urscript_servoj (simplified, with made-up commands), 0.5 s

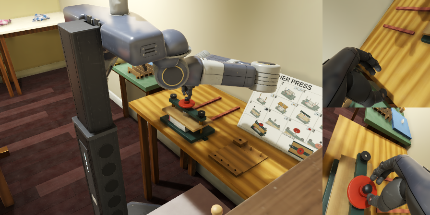R joints 28 81 -102 112 65 -47 21, 363 43 180, 0 0 -100, 34 94 -1, 27, tips 15 26 124, 24 68 126, 7 68 125, -10 41 62, -21 39 56. L joints 94 35 -56 112 62 -98 -34, 370 373 203, 0 0 -100, -90 43 0, 37, tips 15 -20 124, 24 -73 125, 6 -73 125, -10 -40 66, -21 -39 59. Torso joints 645. Base. Camera -395 -868 807, 48 72 -51, 82 -57 -3
right: servoj([0.4913, 1.4168, -1.7782, 1.9525, 1.1317, -0.8266, 0.3656])
right: rq_move(184)
right: set_thumb([0.015, 0.026, 0.124])
right: set_index([0.024, 0.068, 0.126])
right: set_middle([0.007, 0.068, 0.125])
right: set_ring([-0.010, 0.041, 0.062])
right: set_little([-0.021, 0.039, 0.056])
left: servoj([1.6408, 0.6162, -0.9732, 1.9634, 1.0905, -1.7156, -0.5888])
left: rq_move(156)
left: set_thumb([0.015, -0.020, 0.124])
left: set_index([0.024, -0.073, 0.125])
left: set_middle([0.006, -0.073, 0.125])
left: set_ring([-0.010, -0.040, 0.066])
left: set_little([-0.021, -0.039, 0.059])
set_torso([0.645])
set_base([0.000, 0.000, 0.0000])

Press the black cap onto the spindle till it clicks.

right: servoj([0.4190, 1.4228, -1.7612, 1.9006, 1.1358, -0.8256, 0.3905])
right: set_thumb([0.015, 0.025, 0.125])
right: set_ring([-0.010, 0.041, 0.065])
right: set_little([-0.021, 0.039, 0.059])
left: servoj([1.6403, 0.6173, -0.9724, 1.9644, 1.0915, -1.7164, -0.5873])
left: set_thumb([0.014, -0.020, 0.124])
left: set_index([0.024, -0.072, 0.125])
set_base([0.000, 0.000, -0.0001])
